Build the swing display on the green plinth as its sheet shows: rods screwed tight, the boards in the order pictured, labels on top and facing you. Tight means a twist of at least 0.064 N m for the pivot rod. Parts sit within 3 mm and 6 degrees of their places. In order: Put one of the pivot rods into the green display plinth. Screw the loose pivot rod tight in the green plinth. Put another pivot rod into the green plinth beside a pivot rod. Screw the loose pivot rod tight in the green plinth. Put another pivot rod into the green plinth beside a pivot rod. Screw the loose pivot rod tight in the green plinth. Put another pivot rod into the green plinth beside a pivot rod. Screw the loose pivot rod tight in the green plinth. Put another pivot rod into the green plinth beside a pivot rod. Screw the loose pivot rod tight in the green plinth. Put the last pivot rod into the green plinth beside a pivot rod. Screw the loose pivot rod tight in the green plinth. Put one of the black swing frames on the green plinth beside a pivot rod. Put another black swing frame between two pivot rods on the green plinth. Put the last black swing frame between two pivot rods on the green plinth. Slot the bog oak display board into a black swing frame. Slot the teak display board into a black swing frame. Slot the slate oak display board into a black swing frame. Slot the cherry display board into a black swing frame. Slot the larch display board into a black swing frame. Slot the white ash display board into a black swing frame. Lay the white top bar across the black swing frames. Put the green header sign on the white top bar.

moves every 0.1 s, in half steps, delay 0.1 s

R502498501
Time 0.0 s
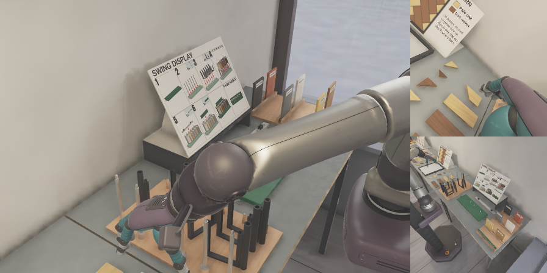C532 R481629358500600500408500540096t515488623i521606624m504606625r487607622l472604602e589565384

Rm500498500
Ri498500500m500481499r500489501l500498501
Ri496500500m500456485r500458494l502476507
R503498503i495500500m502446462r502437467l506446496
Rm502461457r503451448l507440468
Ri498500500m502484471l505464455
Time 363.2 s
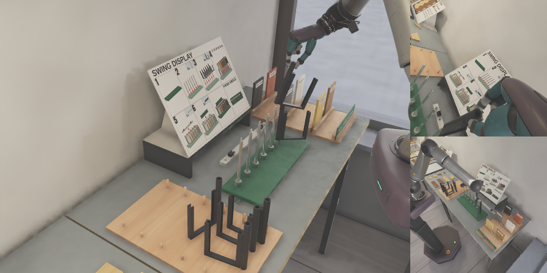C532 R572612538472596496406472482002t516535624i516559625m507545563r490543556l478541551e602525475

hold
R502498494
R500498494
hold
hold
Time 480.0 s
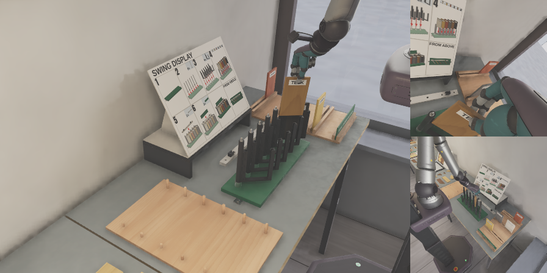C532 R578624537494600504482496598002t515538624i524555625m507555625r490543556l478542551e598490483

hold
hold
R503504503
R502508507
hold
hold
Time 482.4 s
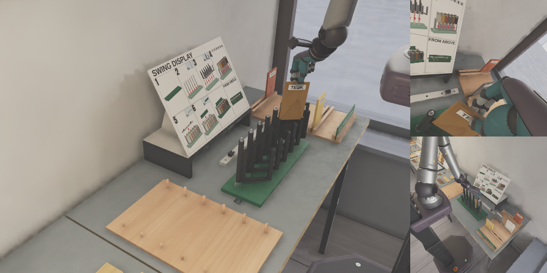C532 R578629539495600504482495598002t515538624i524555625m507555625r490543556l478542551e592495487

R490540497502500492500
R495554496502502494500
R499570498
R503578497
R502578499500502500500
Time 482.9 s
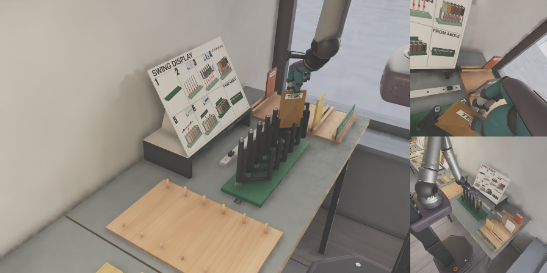C532 R576640538499600505483495598002t515538624i524555625m507555625r490543556l478542551e582506487

R503568497
R502556499
R502544499
R502532501
hold
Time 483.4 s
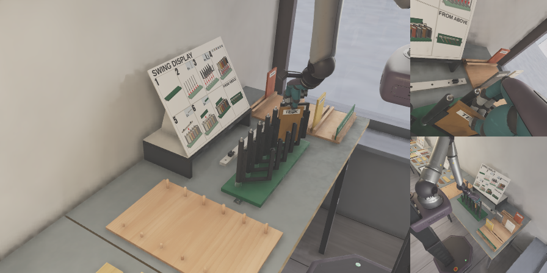C532 R576653538500600505483495598002t515538624i524555625m507555625r490543556l478542551e574518491

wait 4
R502500501
hold
hold
R502502501t502512496i498494498m499494498
Rt501500500i500499500m500499500
Rt500498500i500502500m500502500
Rt500496500i500504500m500504500
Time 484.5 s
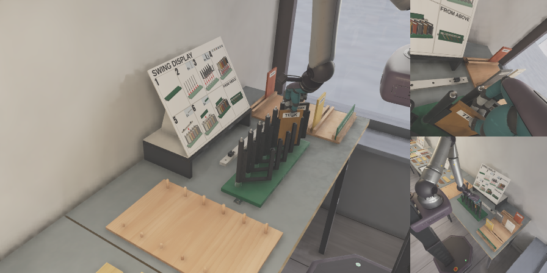C532 R576654538499600505483495598005t515536625i524556626m507555626r490543556l478542551e573519491

Rt500495499i500507499m500508499r500499502l500499501
Rt500496500i500506500r500496504l501497503
Rt500498500i500503500m500503500r500499505l501497504
Rr500499503l501499506
Rr500501504
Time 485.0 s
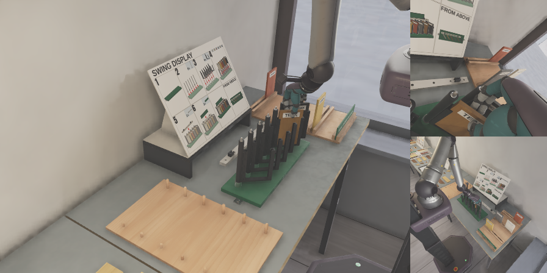C532 R576655538499600505483495598017t515531624i524563625m507563625r490541560l478539554e573519491

Rr500500504l500500503
Rl500500502
Rr500500502
hold
Rr500499501l501500501
R502496501r500499501
R502484501
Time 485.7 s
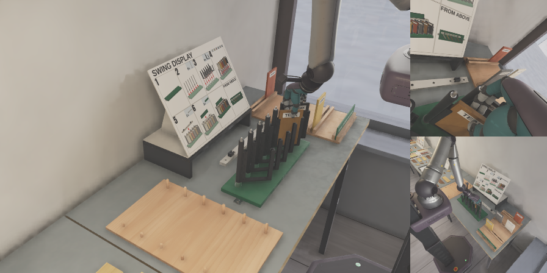C532 R576654538499600505483495598017t515531624i524563625m507563625r490541565l479539559e573519491

R503468503
R506442516
R509422534t500498500i500502500m499502500
R515424563500492500500
R517440582498482499500m500502500
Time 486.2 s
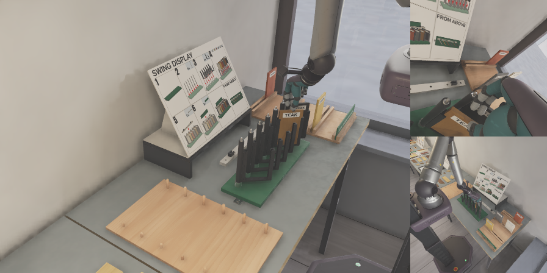C532 R577645541499600505483495598019t515530624i524563625m506564625r490540566l479539560e580508492

R518462587493470494500
R513474581490462491500
R514480573489456488500
R514484573489454486500
R518486580489452486500
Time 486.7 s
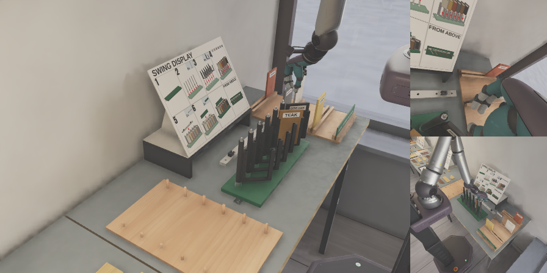C532 R579638557504600500461502592021t515529624i524564625m507565625r490540566l479539560e592500513

R517490591493452489500
R519496597499452498500
R520504600503452509500
R519510596505454518500
R517516589505458525500
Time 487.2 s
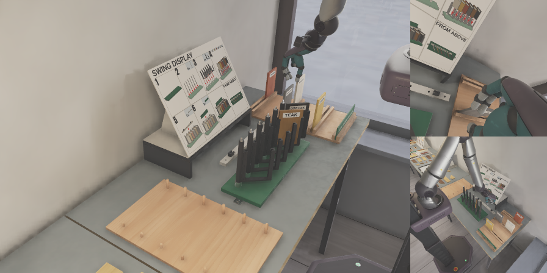C532 R583638575509600500433506574021t515529624i524564625m507565625r490540566l479539560e613500539

R515520588504460522500
R516526593503466518500
R516540594501476511500
R515554588
R511558562
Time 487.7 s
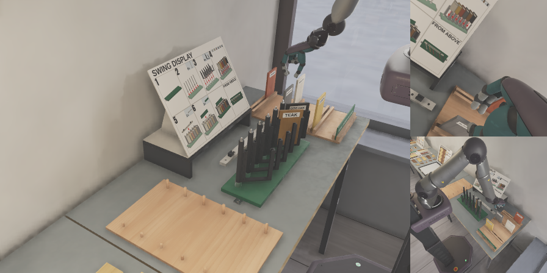C532 R586643594497600502417496555021t515529624i524564625m507565625r490540566l479539560e640513561

R505550533
R502532509
hold
hold
hold
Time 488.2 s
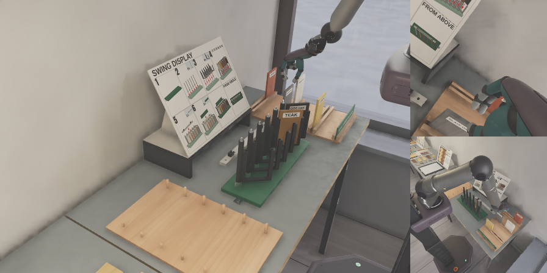C532 R587651601496600502416496554021t515529624i524564625m507565625r490540566l479539560e642520565

hold
hold
hold
R501498496
R500498494
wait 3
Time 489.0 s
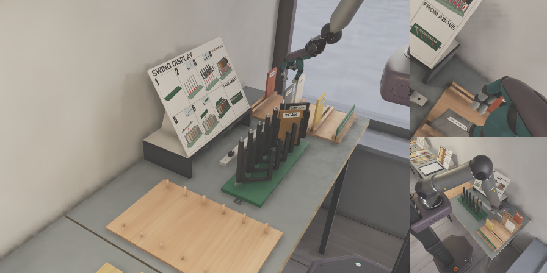C532 R587651600496600502416495554021t515529624i524564625m507565625r490540566l479539560e641520565

hold
R502510499
R504522499
R504540499
R502548499
R501548496
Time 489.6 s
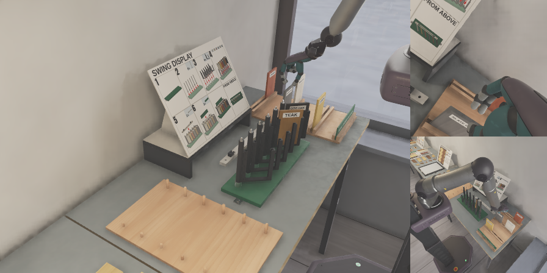C532 R587657600496600502416496554021t515529624i524564625m507565625r490540566l479539560e639524567

R501538498
hold
R501510496
hold
Rt500505500i500495500m500495500
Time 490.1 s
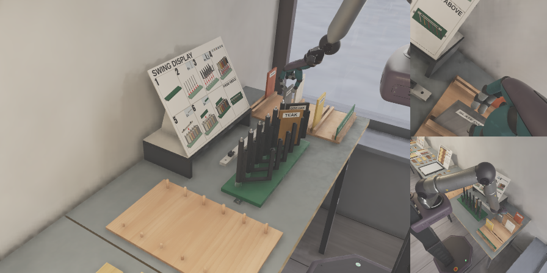C532 R587662600496600502416496554021t515529624i524564625m507565625r490540566l479539560e637529568

R501498498
Rt500505500i500495500m500495500
Rt500504500i500495500m500494500
Rt500504500i500495500m500495500
Rt500504500i499494500m500494500
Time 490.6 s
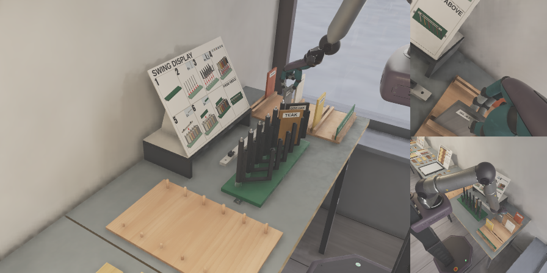C532 R587662600496600502416495554006t515535625i524557626m507557626r490540566l479539560e637529568

Rt500500499m500499500
Rt501509497i499496498m499496498r500500499l500500499
Rt502518493i498494496m499493495r500500497l500500497
Rt503525490i498491495m499490494
Rt502523491i498490496r500500497l501500497
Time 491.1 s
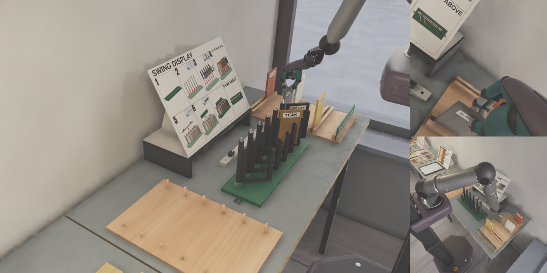C532 R587662600496600502416496554003t515537624i523555625m506555625r490540563l479539557e637529568

Rt502521492r500500497
Rl501501498
Rr500500497l500500498
hold
Rr500501497l500500498
hold
R501492498
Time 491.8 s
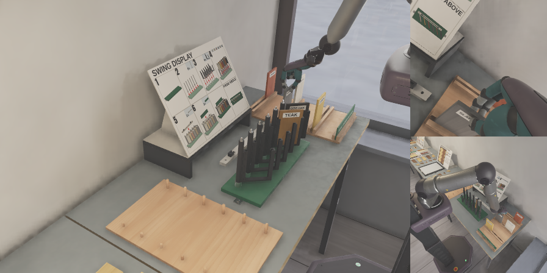C532 R587662600496600502416495554003t515537624i524555625m506555625r491541558l479540553e637529568

R501480498r499501499l500501499
R501456496
R502428494
R499402483r500501499l500501499
R497384468
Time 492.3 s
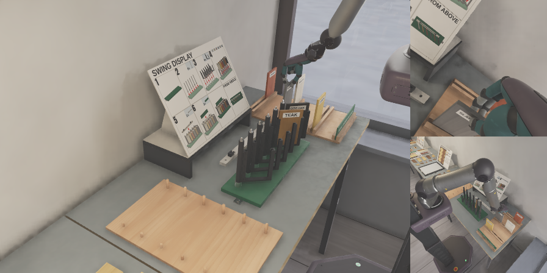C532 R587652600496600502416495555002t515537624i524555625m506555625r490542557l478541552e640520565

R491380445
R489386426
R486400414500508500500
R485418412499520502500
R485434418501534504500
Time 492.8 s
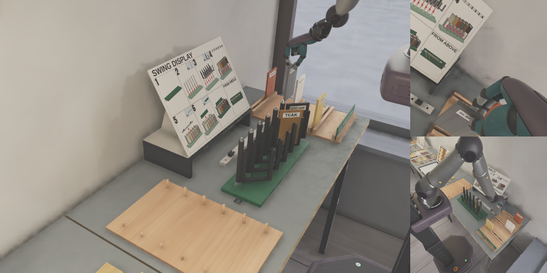C532 R584630586496600503418495558002t515537624i524555625m506555625r490542556l478542551e637499549

R486446423502542509500
R486450427503546511500
R489454426503546511500
R489454419503546509500
R488452407502548507500
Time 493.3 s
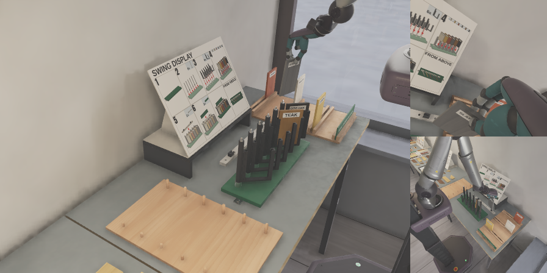C532 R581620571490599506440489580002t515537624i524555625m506555625r490542556l478542551e621488527

R486452400499546502500
R488454400496540499500
R489458403493536496500
R493464410491532495500
R491468418490532497500
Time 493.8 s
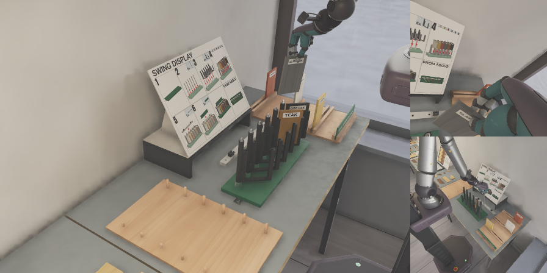C532 R578611552492599507466490593002t515537624i524555625m506555625r490542556l478542551e616481499

R490472420490530497500e525484424
R488476409492524498500
R486484394494518498500
R489510398
R491542418
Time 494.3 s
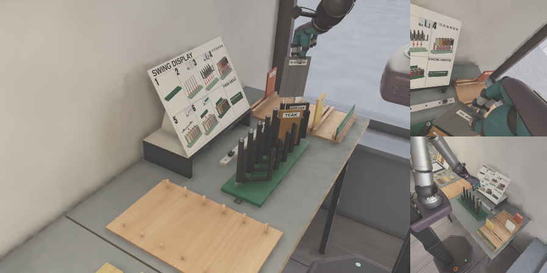C532 R575607532493600504481494598002t515537624i524555625m506555625r490542556l478542551e621478486

R488566450
R483574474t501521492i497489496m499491496r500501500
R480564490498500499500
R483552495
R488538498
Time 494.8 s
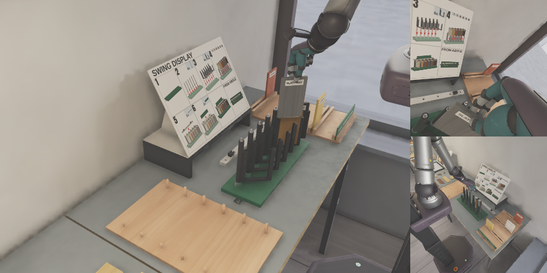C532 R571620526494600504482495598003t514538624i523555625m505555625r490543556l478542551e605486483

R490530499
R494520498
R498510499
hold
hold
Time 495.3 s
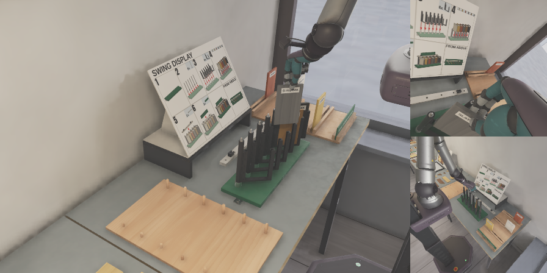C532 R570624525494600504482495598003t514538624i523555626m505555625r490543556l478542551e599489482

hold
hold
hold
R503498503
hold
R505498504
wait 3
R503494505500500506500
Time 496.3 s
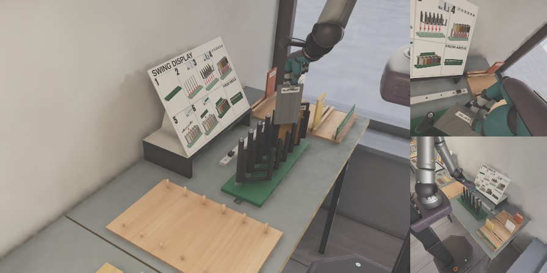C532 R570624526494600504482495598003t514538624i523555626m505555625r490543556l478542551e599489483

R503490509498500512500e509496498
R503490509497500511500
R505494506498500508500
hold
Rt501520492i498489495m500490495
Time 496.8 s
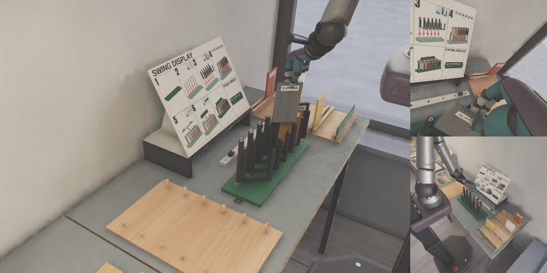C532 R570623527489599503482495598003t514538624i523555626m505555625r490543556l478542551e601489483

hold
hold
R504500501
R504504501
R504508501
